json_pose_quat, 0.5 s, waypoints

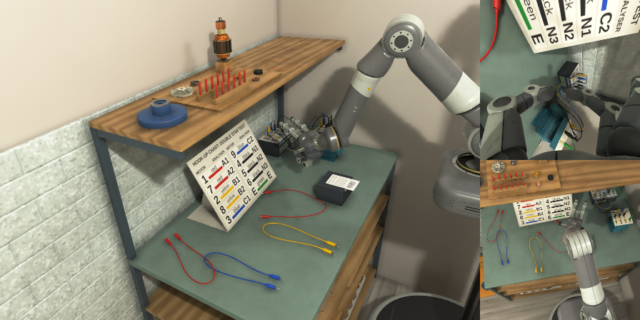R 701 -75 164, 73 -41 -55, 48 -26 84, 20, tips 0 -23 158, 30 125 157, 0 21 160, -30 125 157. Base. Camera 160 1200 910, 47 -73 -49, -86 -51 -6
{"arm": {"position": [0.701, -0.075, 0.164], "rotation": [0.413, 0.756, 0.449, 0.239], "gripper": 0.020, "thumb": [0.000, -0.023, 0.158], "index": [0.030, 0.125, 0.157], "middle": [0.000, 0.021, 0.160], "ring": [-0.030, 0.125, 0.157]}, "base": [0.000, 0.000, 0.000]}

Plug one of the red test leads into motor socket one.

{"arm": {"position": [0.699, -0.006, 0.139], "rotation": [0.351, 0.539, 0.761, 0.084], "middle": [0.000, 0.020, 0.160]}}
